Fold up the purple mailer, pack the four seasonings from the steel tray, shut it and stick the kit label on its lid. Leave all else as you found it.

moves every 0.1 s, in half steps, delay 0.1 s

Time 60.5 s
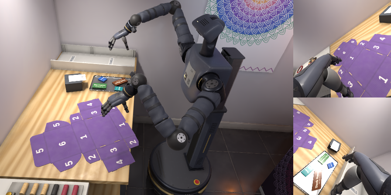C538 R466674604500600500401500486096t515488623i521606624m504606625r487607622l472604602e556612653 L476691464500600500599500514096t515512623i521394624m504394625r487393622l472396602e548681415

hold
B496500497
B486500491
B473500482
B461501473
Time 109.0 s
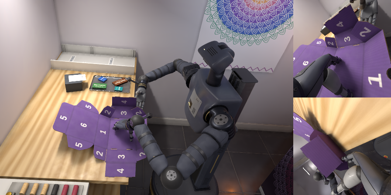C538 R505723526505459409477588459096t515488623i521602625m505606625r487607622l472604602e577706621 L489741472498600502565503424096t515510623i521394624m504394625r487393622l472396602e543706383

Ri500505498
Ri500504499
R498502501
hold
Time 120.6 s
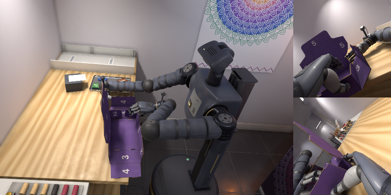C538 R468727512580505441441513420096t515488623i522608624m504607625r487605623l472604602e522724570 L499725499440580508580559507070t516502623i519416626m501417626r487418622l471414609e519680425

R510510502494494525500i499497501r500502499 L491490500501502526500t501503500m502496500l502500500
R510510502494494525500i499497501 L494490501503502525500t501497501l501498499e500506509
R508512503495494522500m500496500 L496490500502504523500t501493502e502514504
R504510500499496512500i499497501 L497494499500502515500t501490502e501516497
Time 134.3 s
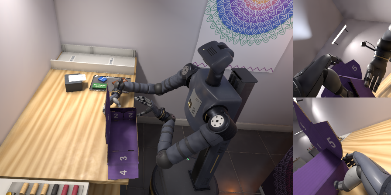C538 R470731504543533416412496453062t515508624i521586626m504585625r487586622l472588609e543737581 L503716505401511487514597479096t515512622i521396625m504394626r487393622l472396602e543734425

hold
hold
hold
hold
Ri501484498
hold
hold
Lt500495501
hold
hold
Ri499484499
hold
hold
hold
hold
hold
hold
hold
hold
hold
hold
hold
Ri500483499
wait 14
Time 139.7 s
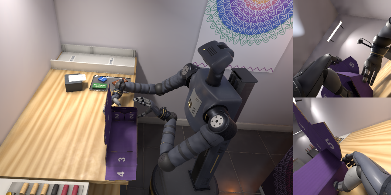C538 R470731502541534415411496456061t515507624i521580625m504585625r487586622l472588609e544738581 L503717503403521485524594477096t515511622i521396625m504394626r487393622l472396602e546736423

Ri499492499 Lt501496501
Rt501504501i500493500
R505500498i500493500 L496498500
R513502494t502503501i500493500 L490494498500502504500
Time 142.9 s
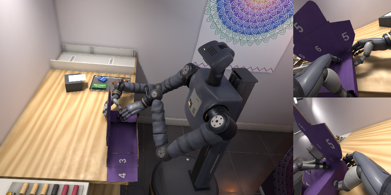C538 R470731501543534416412496453062t516509624i520586625m504585625r487586622l472588609e543737580 L491727494479597511591515538096t512515621i521395624m505391625r487393622l472396602e544735438

R506502495499496498500 L491522504510514469500t506493502i500499500e495494498
Ri501482498 L491522509509520472500t505494501m499504501e484486485
R506502493500496500500m500499500 L491522513506524475500m500501500e480482481
R507502492 L493524519504528476500t503496501i503504502m502500500e481482478
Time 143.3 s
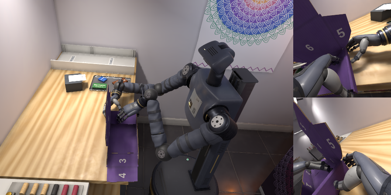C538 R470731501543534416412496453061t516509624i520585625m504584625r487586622l472588609e542737580 L491728494494598517596501529096t516512622i517391622m502394625r487393622l472396602e543733437

R509504491 L493528523503532477500e483480477
R510504489i501485499m500501500 L494530525501534482500t499497501i506507503e484480474
Ri501485500 L496530524501530484500t498496501i509507504m506500501e487484477
Rt500501500i502486500 L496528524504522485500t496495501i511507504m507499501e493494490
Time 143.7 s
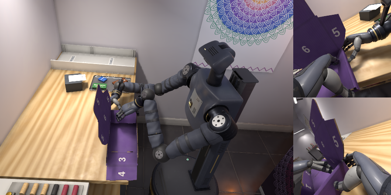C538 R470731501543534416412496453062t514506624i520582625m504584625r487586622l472588609e542737580 L491729496502599516599496513096t520513622i511391622m499395625r487394622l472396602e538728431

R511506486i502487500m500501500 Li513508504m505499501e500502500
Lt496494501i509507503
Ri500488500 Lt496494501i509507503m499500500
Ri500489500 L496510506499506498500
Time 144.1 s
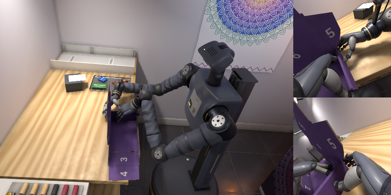C538 R470731500543534416412496453061t515508624i522582625m504585625r487586622l472588609e542738580 L491731498508598518599490507096t518514621i519393624m505394626r487393622l472396602e537727430

Lt495494501i509507503
Ri500490499 Lt494494501i509507503
Ri500490500 Li510507503
Ri500491500 Lt494494501
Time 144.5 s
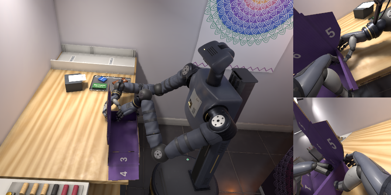C538 R470731500543534416412496453061t515508624i521583625m504585625r487586622l472588609e542738580 L491731498509598517599490508096t518513621i520394624m504394626r487393622l472396602e537727430

Lt493494501i509508503
Ri500491500 L497510508
Ri501492500 Lt493494501
Lt492493501
hold
Ri500493499
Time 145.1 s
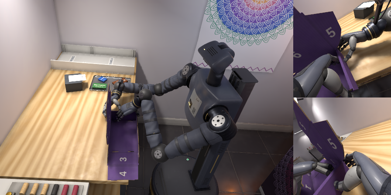C538 R470731500543534416412496453061t515508624i521583626m504585625r487586622l472588609e542738580 L491731498509598517599490508096t517514621i521394624m504394626r487393622l472396602e537727430

Rt501501501i500493500 Lt492493501
hold
Ri501493500
Ri501493500
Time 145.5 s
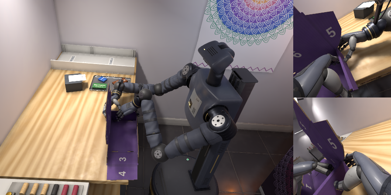C538 R470731500543534417412496453061t515508625i521584625m504585625r487586622l472588609e542738580 L491731498509598517599490508096t516514621i521394624m504394626r487393622l472396602e537727430

Li508509503
Rt501501500i501494500 Lt493493501
hold
hold
Rt501501499
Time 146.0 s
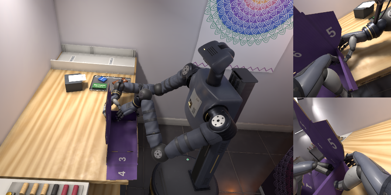C538 R471731500544534417412496452062t515508624i521585625m504585625r487586622l472588609e542737580 L491731498509598517599490508096t515514621i522394624m504394626r487393622l472396602e536726430

Lt493493501
hold
hold
Li507509503
Lt493493501
Rt501501501i500494501
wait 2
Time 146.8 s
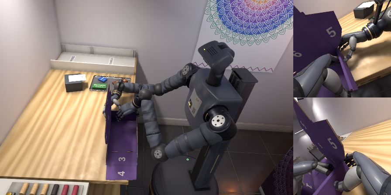C538 R471731500544534417412496452062t515508624i521586626m504585625r487586622l472588609e542737580 L491731498509598517599490508096t514514621i522394624m504394626r487393622l472396602e536726430

Li506509503
Rt502501500
hold
Ri500493500
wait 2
Ri500493499
hold
Li505509503
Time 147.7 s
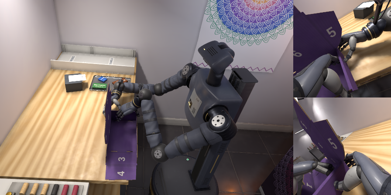C538 R471731500544534417412496452062t515508624i521585625m504585625r487586622l472588609e542737580 L491731498509598517599490508096t514514621i522394624m504394626r487393622l472396602e536726430

Lt495493502
hold
hold
Lt496491502
Rt502502501i501493501 Lt496490502
hold
Rt503502501 Lt496491502
Lt497492502
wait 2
Rt502502499 Li504508503
hold
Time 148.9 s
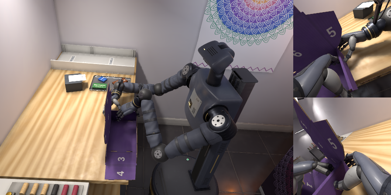C538 R470731501544534417412496452062t515508625i521586626m504585625r487586622l472588609e542737580 L491731498509598517599489507096t514516621i522395624m504394626r487393622l472396602e536726430

Lt497491502
hold
Li505506502
hold
Li505505501
hold
Rt503503501 Li505504501
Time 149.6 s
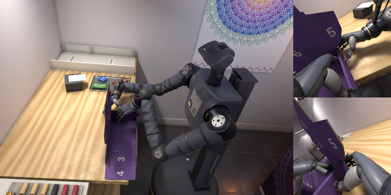C538 R471731500544534417412496452063t515508624i521586626m504585625r487586622l472588609e542737580 L491731498509598517599489507096t514515622i521396625m504394626r487393622l472396602e537727430

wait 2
Li505502500
Li505501500
Li505500500
Lt497492501i505500499
Ri500492499 Li505499499
Li505498499
Lt496494502
Lt497494501i505497498
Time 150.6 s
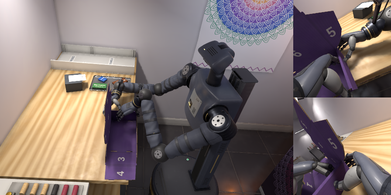C538 R471731500544534417412496452062t515508625i521586625m504585625r487586622l472588609e542737580 L491731498509598517599489507096t514513622i521396625m504394626r487393622l472396602e537727430

Lt498493502i506496498
Ri501492501 Lt498492502i506495498
Li506494497
Rt502503500
Ri500491500 Li506493497
R506502489
Li506493497
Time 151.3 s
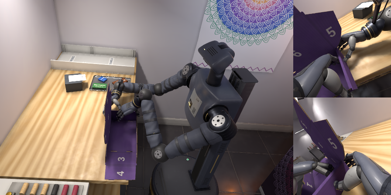C538 R471731500544534417412496452062t515508624i521585625m504585625r487586622l472588609e542737580 L491731498509598517599489506096t515514622i521395624m504394626r487393622l472396602e537727430

Li506492497
Li506492496
hold
Rt503503500
Lt498494501
hold
hold
Li507493496
hold
Rt503504500i501491500
Li507492496
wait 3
Li507492496
Ri500490500 Li507492496
Rt503504501
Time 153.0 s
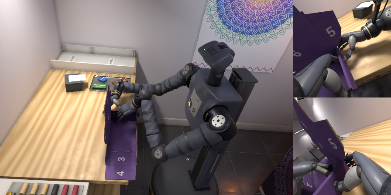C538 R470731500544534417412496452062t515508624i521585625m504585625r487586622l472588609e542737580 L491731498510598517599489506096t515512622i521393624m504394626r487393622l472396602e537727430

hold
Li507491496
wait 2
Rt504504500 Li507492496
hold
L495508504501506502500
R503502488 L505508506501516502500e499498483
R500502485 L518508510500528500500e494490468
R498502486 L518506511499526494500i508495497e487478471
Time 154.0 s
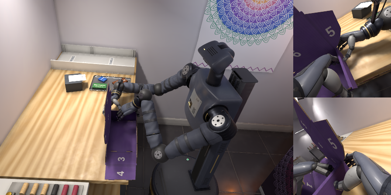C538 R470731500544534417413496452063t515507624i521585625m504585625r487586622l472588609e542737580 L492731498510598517599489504096t516511622i520391623m504394626r487393622l472396602e536726428

R498502486t503508500 L516504515500518485500e482470484
Rt503512500i500497500 L511504515504510474500i510500500e481472493
R500502491t503514500i500499500 L509508511509506467500i510503501e486478493
Rt503516500i501501500 L509512509512502464500i511505503e490482492
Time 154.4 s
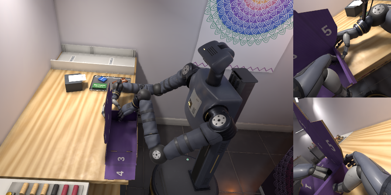C538 R469731499545534418413496451066t515501624i521579625m504585625r487586622l472588609e540737579 L494731498521597516598480496096t513508623i518384619m504394626r487393622l472396602e533720424

Rt503517500i501502500 L507510506510500465500i511506503e490482493
R501500493t502518500i500503500 L504510505509498467500t501500500i511507503e490482492
R499500494t502519500i500503500 L502508504510496473500i511509504e491482491
Rt502519500i500503500 L502506505507498481500i510511504e496490495
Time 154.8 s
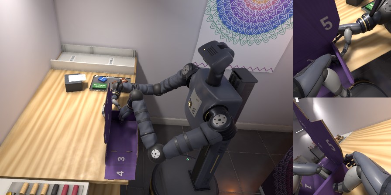C538 R470731500546534418413496450066t516503624i522581625m504585625r487586622l472588609e540737579 L495732498541588524591458499096t513509623i520386620m504394626r487393622l472396602e531716421

Rt502519499i500502500 L503502507i508512504
Rt502520499 Lt501499500i507512504
Rt502520499 Li506512504
Rt502520499 Li506513505
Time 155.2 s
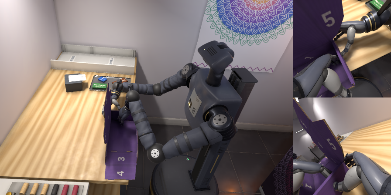C538 R469731500546534418413496450065t516505624i521585625m504585625r487586622l472588609e540737579 L495733497546584527587451501096t514509623i523389622m504394626r487393622l472396602e530715420

Ri499500500 Li505513505
Rt502520499 Li505514505
Rt502521499
Lt501500500i505511503
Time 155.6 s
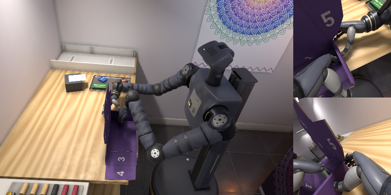C538 R469731500546534418413497450064t515506624i521585625m504585625r487586622l472588609e540737579 L495733497547584527587451501096t515508622i523394624m504394626r487393621l472396602e530715420

Rt502521499
Li505510503
hold
Lt500503501i504508503r501500500
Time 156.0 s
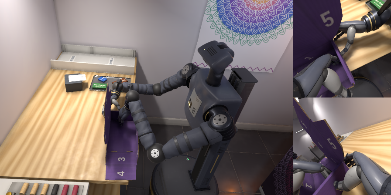C538 R469731500546534418414497450062t515508624i521586625m504585625r487586622l472588609e540737579 L495733497547584527587451501096t515508622i522396625m504394626r487393621l472396602e530715420

Lt500504501
Ri501499500
Ri501498500 Li505505502
Li505504501r499500500
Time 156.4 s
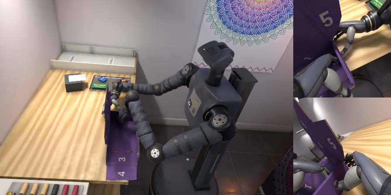C538 R469731500546534418413497450061t515509625i521586625m504585625r487586622l472588609e540737579 L495733497547584527587451501096t515513623i521398625m504394626r488393621l472396602e530715420

hold
Ri500498500 Li506504501
Rt502517498 Li506503501
Ri500497500 Li507503501
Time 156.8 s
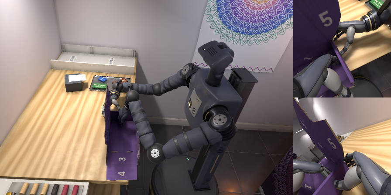C538 R469731500546534418413497450061t515510625i521586625m504585625r487586622l472588609e540737579 L495732497547584527587451501096t516513623i520396625m504394626r487393621l472396602e530715420

hold
Rt502515499
hold
R499500494500506496500t502510500i499501500m500505500r500504500l500505499 L504502509i507503501
R499498503500510487500t502506500i499504500m500507500r500507500l500507498 L504502505e499496494
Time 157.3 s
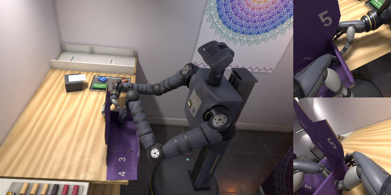C538 R469731500546534418413497450061t515510624i521587625m504586625r487586622l472588609e540737579 L495732497547584527587451501096t516512623i520395624m504394626r487393621l472396602e530715420

R498490510502514479500t503504501i499505500 L505502502e499492487
R499478507500510480500t504502501i500504500r500503500 Li506503501
R500468500498506481500t504499501
R501464493500506476500t503497500 Li503501500
